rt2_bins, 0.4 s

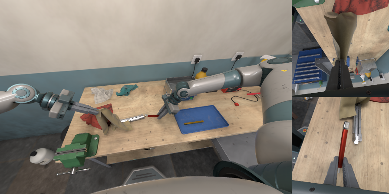R 467 -151 982, -3 41 -91, 100 6 0, 14. L 451 211 1141, 1 -77 -64, 100 1 0, 3. Base. Head -8 48. Camera 133 -10 1576, 66 -9 -75, -14 -99 0

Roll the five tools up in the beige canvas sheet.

0 128 128 128 128 128 128 247 128 134 131 128 128 128 253 128 128 128 128 128
